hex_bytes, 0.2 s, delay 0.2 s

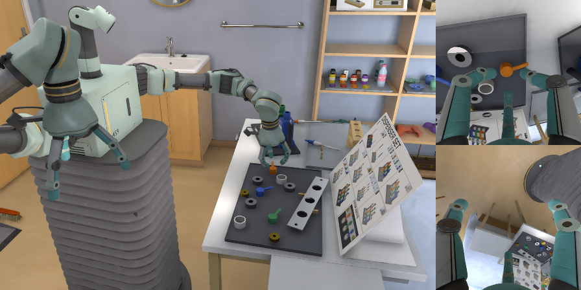R -275 362 591, 0 100 0, 29 0 96, 142, tips 0 -82 147, 71 41 147, -71 41 147. L 190 672 1134, 13 98 11, -15 -9 98, 48, tips 0 32 147, 28 -16 146, -28 -16 147. Base. Camera 1537, -1 47 88, 100 2 0

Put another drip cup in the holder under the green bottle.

7FF7FC8028008008000008008008008008008008008008007F876D7F57EF8067E0AA1800800800800800800800800800800800800
